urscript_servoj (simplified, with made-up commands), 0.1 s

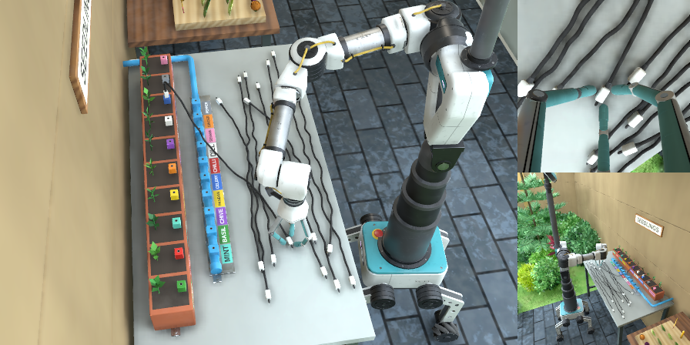R joints 86 -9 -105 67 -90 75 56, 448 233 817, 0 0 -100, -93 -36 0, 27, tips 0 -20 199, 17 10 200, -17 10 199. Torso joints 359. Base. Camera 544 1156 2294, 0 -62 -78, -100 0 0
servoj([1.5003, -0.1611, -1.8276, 1.1729, -1.5777, 1.3107, 0.9792])
rq_move(216)
set_thumb([0.000, -0.020, 0.199])
set_index([0.017, 0.010, 0.200])
set_middle([-0.017, 0.010, 0.199])
set_torso([0.359])
set_base([0.000, 0.000, 0.0000])

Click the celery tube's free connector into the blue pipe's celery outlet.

servoj([1.4925, -0.1614, -1.8337, 1.1702, -1.5841, 1.3027, 0.9787])
set_thumb([0.000, -0.020, 0.200])
